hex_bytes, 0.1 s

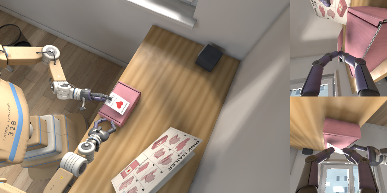R -178 1020 254, 22 67 71, -95 0 30, 21, tips 0 -19 146, 0 18 146. L -184 1038 382, 99 10 -12, -10 99 6, 0, tips 0 6 145, 0 -7 146. Base. Camera 1152, 1 93 36, 100 -1 0

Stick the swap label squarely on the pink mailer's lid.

7937CF8C3800800800D518008008008008008007FF83181775E801853FFF800800800800800800800800800
